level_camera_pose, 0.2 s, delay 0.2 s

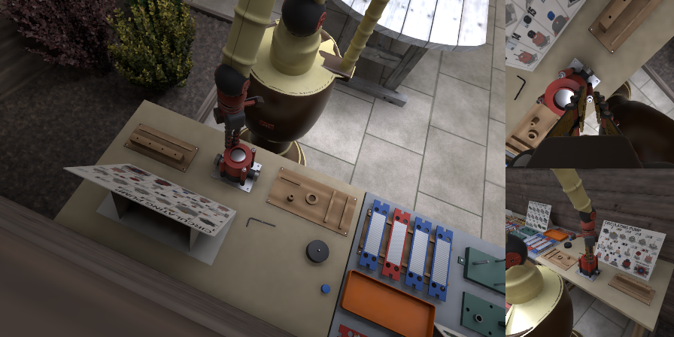R -5 807 476, 0 100 0, -38 0 93, 16. Base. Camera 1756, 8 91 42, 100 -8 0
R499702369500600500462500593016 B500500500

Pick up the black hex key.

R500693366500600499450500586016
